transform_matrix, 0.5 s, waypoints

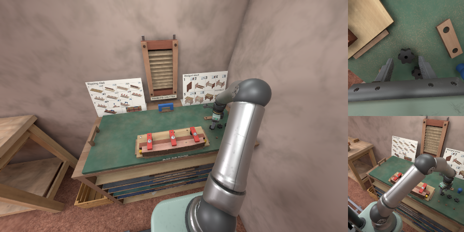R 536 -262 78, 0 0 -100, 87 -50 0, 55. Base. Camera 14 134 719, 71 -14 -69, -19 -98 0
matrix: 0.501 0.865 -0.002 0.536 0.865 -0.501 0.002 -0.262 0.001 -0.003 -1.000 0.078; gripper: 0.055
base: 0.000 0.000 0.000

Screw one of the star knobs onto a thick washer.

matrix: 0.504 0.864 0.001 0.536 0.864 -0.504 0.000 -0.262 0.001 0.001 -1.000 0.044
base: 0.000 0.001 0.000
